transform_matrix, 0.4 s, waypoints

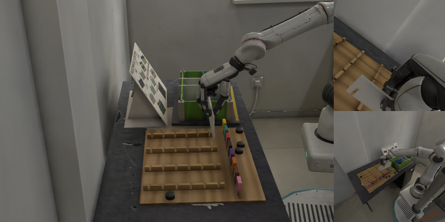R 569 191 175, 7 1 -100, 98 16 7, 0, tips 22 55 176, 33 76 178, 9 76 178, -14 57 86, -30 57 78. Base. Camera 462 1778 941, 16 -89 -43, -99 -16 -3
matrix: -0.160 0.984 0.074 0.569 0.987 0.160 0.012 0.191 0.000 0.075 -0.997 0.175; gripper: 0.000; thumb: 0.022 0.055 0.176; index: 0.033 0.076 0.178; middle: 0.009 0.076 0.178; ring: -0.014 0.057 0.086; little: -0.030 0.057 0.078
base: 0.000 0.000 0.000

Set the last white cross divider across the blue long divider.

matrix: -0.161 0.985 0.070 0.569 0.987 0.160 0.011 0.191 -0.001 0.071 -0.997 0.198; thumb: 0.025 0.079 0.166; index: 0.030 0.063 0.173; middle: 0.008 0.064 0.171; ring: -0.015 0.059 0.080; little: -0.030 0.059 0.074
